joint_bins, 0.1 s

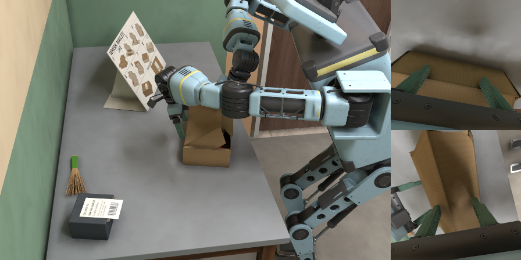R joints 141 11 -110 117 -95 71 17, 426 -3 160, 30 0 -95, -95 2 -30, 62. L joints 116 -3 -103 45 108 -90 45, 569 4 79, -26 1 -97, -3 -100 0, 101. Torso joints 386. Base. Camera 500 1335 1062, 1 -80 -60, -100 -4 2

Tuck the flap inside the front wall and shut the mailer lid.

126 128 127 125 127 127 126 143 128 128 128 128 128 128 128 234 128 128 128 128
